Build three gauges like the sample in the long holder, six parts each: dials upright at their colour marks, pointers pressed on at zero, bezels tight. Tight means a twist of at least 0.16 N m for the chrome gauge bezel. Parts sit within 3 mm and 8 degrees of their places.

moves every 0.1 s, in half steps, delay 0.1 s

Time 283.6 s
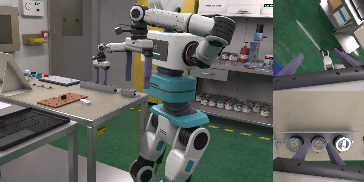C515 R441621737500600500415500553067e516545735 L503564517500600500447500585128e570508484

R500500500500396500500e502496500
R500500500500400498500
R500500500500422498500e500500500
R500500500500450500500
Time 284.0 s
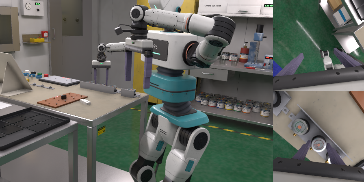C515 R441621737500600500401500487067e516544736 L503564517500600500447500585128e570508484

R500500500500476500500
hold
hold
R500500500500502500482
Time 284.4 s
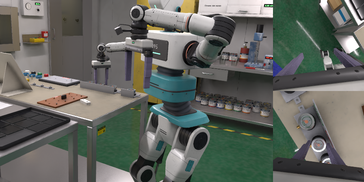C515 R441621737500600500411500455067e516544736 L503564517500600500447500585128e570508484

hold
hold
hold
hold
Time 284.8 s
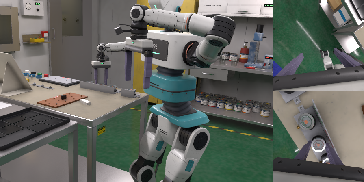C515 R441621737500600500410500456059e516544736 L503564517500600500447500585128e570508484

hold
R500502500500516500500
R500504500500536500500
R500504500500568500500e500504500
R500504500500596500500e504512499
